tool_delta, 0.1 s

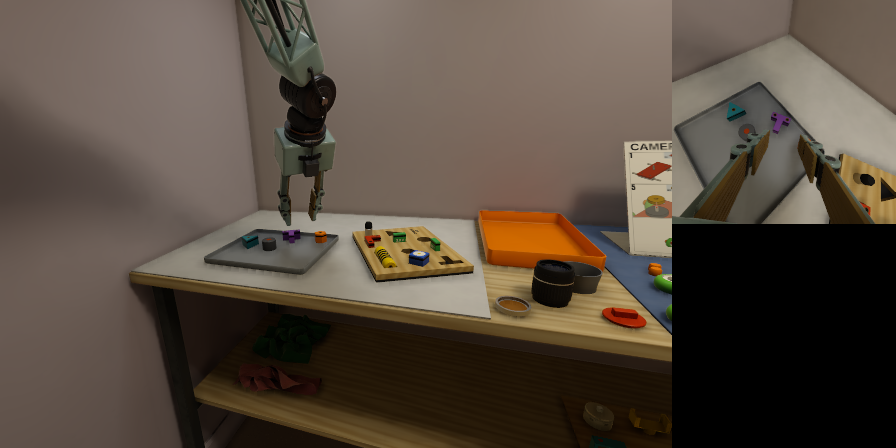R -106 225 873, -16 86 49, 92 -4 38, 57. Base. Camera 327, -1 29 96, 100 4 0

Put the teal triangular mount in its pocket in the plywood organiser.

R527453514505496496500 B500500500
